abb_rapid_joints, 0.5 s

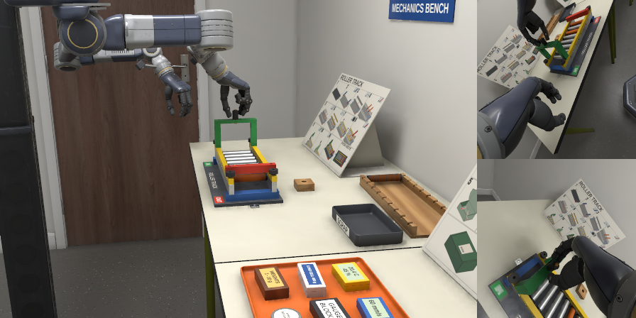R joints 7 89 -102 84 51 -65 76, 536 68 186, 3 -1 -100, 97 23 3, 30, tips 15 24 124, 24 70 125, 6 69 125, -10 41 65, -22 39 59. L joints 92 68 -95 105 91 -62 -41, 401 301 152, -1 0 -100, -64 77 0, 30, tips 15 -25 124, 24 -69 125, 7 -69 125, -10 -40 66, -22 -39 59. Torso joints 656. Base. Camera 16 -1517 511, 30 91 -28, 95 -32 -2
T_ROB_R: MoveAbsJ [6.5,88.7,-102.0,83.7,51.4,-65.1,76.4], vmax, fine, tool0;
T_ROB_R: g_MoveTo 30.3;
T_ROB_R: Set_thumb [14.9,24.2,124.4];
T_ROB_R: Set_index [23.9,69.7,125.5];
T_ROB_R: Set_middle [6.5,69.3,125.5];
T_ROB_R: Set_ring [-10.3,41.2,65.0];
T_ROB_R: Set_little [-21.8,39.4,59.0];
T_ROB_L: MoveAbsJ [91.7,68.2,-94.8,105.3,91.3,-62.2,-41.3], vmax, fine, tool0;
T_ROB_L: g_MoveTo 29.5;
T_ROB_L: Set_thumb [14.8,-24.8,124.0];
T_ROB_L: Set_index [23.6,-69.2,125.1];
T_ROB_L: Set_middle [6.5,-69.4,124.9];
T_ROB_L: Set_ring [-9.9,-40.3,66.3];
T_ROB_L: Set_little [-21.6,-39.5,59.4];
Set_torso [656.1];
Set_base [0.0,0.0,0.0];

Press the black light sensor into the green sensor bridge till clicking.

T_ROB_R: MoveAbsJ [23.3,93.9,-99.5,96.6,57.9,-60.0,64.2], vmax, fine, tool0;
T_ROB_R: g_MoveTo 70.0;
T_ROB_R: Set_thumb [14.8,4.2,124.4];
T_ROB_R: Set_index [23.9,88.9,125.5];
T_ROB_R: Set_middle [6.5,89.5,125.5];
T_ROB_R: Set_ring [-10.3,40.3,65.8];
T_ROB_R: Set_little [-20.8,39.4,59.9];
T_ROB_L: MoveAbsJ [91.7,68.0,-94.7,105.3,91.1,-62.4,-41.2], vmax, fine, tool0;
T_ROB_L: g_MoveTo 29.6;
T_ROB_L: Set_thumb [14.8,-24.2,124.4];
T_ROB_L: Set_index [23.5,-69.9,124.8];
T_ROB_L: Set_middle [6.4,-68.6,125.7];
T_ROB_L: Set_little [-21.7,-39.6,58.9];
